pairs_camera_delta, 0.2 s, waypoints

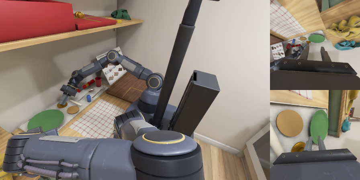R -518 91 867, -39 89 -24, -16 -33 -93, 19. L -352 185 471, -46 21 86, -82 26 -50, 40. Base. Camera 1472, 11 -80 -58

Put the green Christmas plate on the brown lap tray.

R: position x=-5 y=+22 z=+5 | L: position x=+0 y=+0 z=+0 | base forward=+0 left=+0 turn_left=+0.0
